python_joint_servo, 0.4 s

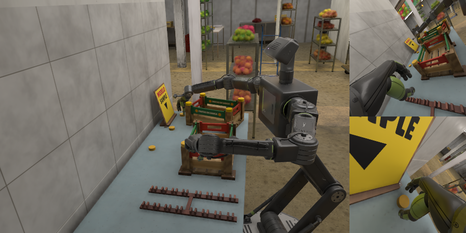R joints 69 69 -80 57 51 -59 71, 493 -695 39, 2 -4 -100, 35 -94 4, 59, tips 15 10 124, 24 83 125, 6 83 125, -10 40 66, -21 39 60. L joints 94 65 -88 75 148 -75 -75, 502 292 238, 7 -40 -91, -18 90 -41, 26, tips 15 -26 125, 24 -67 125, 6 -67 125, -10 -40 66, -21 -39 59. Torso joints 429. Base. Camera 618 1231 804, -3 -92 -39, -100 7 -7
right.servo_j([1.197, 1.211, -1.388, 0.991, 0.895, -1.033, 1.235])
right.gripper.move(0.059)
right.move_thumb(0.015, 0.010, 0.124)
right.move_index(0.024, 0.083, 0.125)
right.move_middle(0.006, 0.083, 0.125)
right.move_ring(-0.010, 0.040, 0.066)
right.move_little(-0.021, 0.039, 0.060)
left.servo_j([1.635, 1.137, -1.542, 1.310, 2.588, -1.300, -1.305])
left.gripper.move(0.026)
left.move_thumb(0.015, -0.026, 0.125)
left.move_index(0.024, -0.067, 0.125)
left.move_middle(0.006, -0.067, 0.125)
left.move_ring(-0.010, -0.040, 0.066)
left.move_little(-0.021, -0.039, 0.059)
torso.move(0.429)
base.move(0.000, 0.000, 0.000)

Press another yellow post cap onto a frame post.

right.servo_j([1.190, 1.209, -1.386, 0.988, 0.898, -1.032, 1.240])
right.gripper.move(0.057)
right.move_thumb(0.015, 0.012, 0.124)
right.move_index(0.024, 0.081, 0.125)
right.move_middle(0.006, 0.081, 0.125)
right.move_little(-0.022, 0.039, 0.059)
left.move_middle(0.006, -0.068, 0.125)
